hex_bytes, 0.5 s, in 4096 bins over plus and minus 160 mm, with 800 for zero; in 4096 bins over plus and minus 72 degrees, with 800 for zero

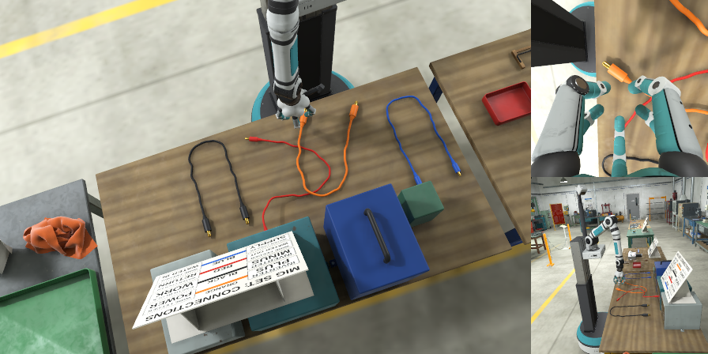R -29 1375 714, 8 98 15, -54 17 -83, 54, tips 0 -35 146, 33 -11 147, 21 28 146, -20 28 147, -33 -10 147. Base. Camera 1490, -9 94 33, 99 10 0

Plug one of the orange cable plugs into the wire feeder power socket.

88B78C90F84A7C4652A8D800800800800800800800800800800800800800800800800800800
